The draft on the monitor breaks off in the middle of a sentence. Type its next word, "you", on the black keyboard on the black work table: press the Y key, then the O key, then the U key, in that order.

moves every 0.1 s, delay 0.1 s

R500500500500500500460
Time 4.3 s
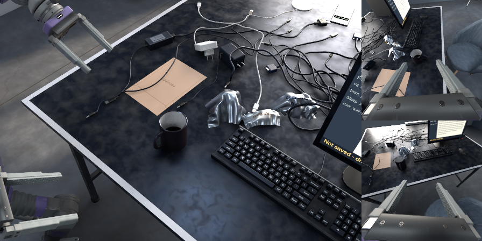C550 R447647324568559543548508413080e316609352 L448647420570561462450504414080e315606391

R506501503499500500460
R514502508498499499460
R525505513496499498460
R534507517495498498460
R540509521494498498460
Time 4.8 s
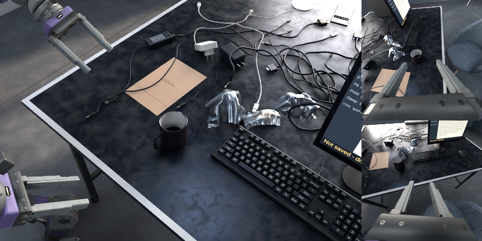C550 R457648329569560541550502413027e318605342 L448647420570561462450504414080e315606391

R544510523493498497500
R546511524492498496500
R546512524492498497500
R546513524493498497500
R546514524493497497500
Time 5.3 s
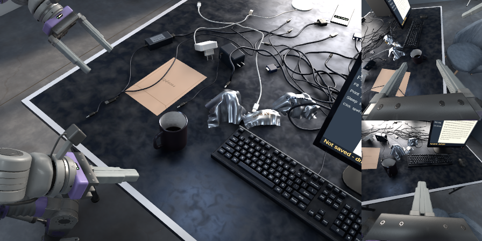C550 R482655342570561536553488416000e335600327 L448647420570561462450504414080e315606391

R546515524493497497500
R546515524492498497500
R545516524492498497500
R545516524493498497500
R545517523493497497500
